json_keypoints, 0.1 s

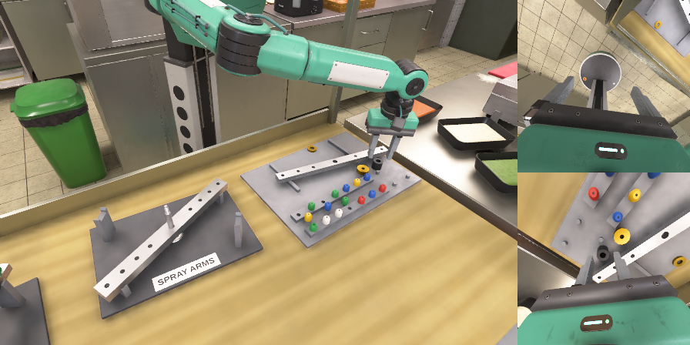R 728 -166 57, -1 0 -100, -89 -45 1, 38. L 371 28 353, 1 0 -100, 0 -100 0, 110. Base. Camera 823 -899 549, -42 64 -65, 83 56 1
{"right": {"points": [728.8, -165.7, 177.4, 753.7, -152.7, 57.2, 702.0, -178.9, 57.7]}, "left": {"points": [369.9, 28.2, 472.8, 370.7, -37.3, 353.1, 370.7, 92.7, 352.5]}, "base": [0.0, 0.0, 0.000]}

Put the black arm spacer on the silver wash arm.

{"right": {"points": [729.6, -164.2, 176.4, 755.0, -151.1, 56.3, 703.3, -177.3, 56.5]}, "left": {"points": [369.7, 27.9, 472.8, 370.6, -37.5, 353.1, 370.6, 92.5, 352.5]}, "base": [0.2, -0.1, 0.000]}
